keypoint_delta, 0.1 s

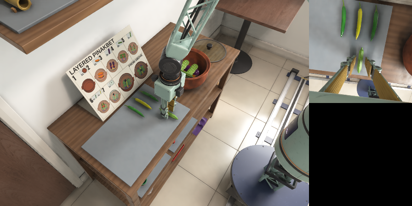R 62 885 592, 1 100 0, 60 0 80, 40. Camera 1703, 0 81 59, 100 1 0

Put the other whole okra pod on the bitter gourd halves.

R500501500518499526480500474
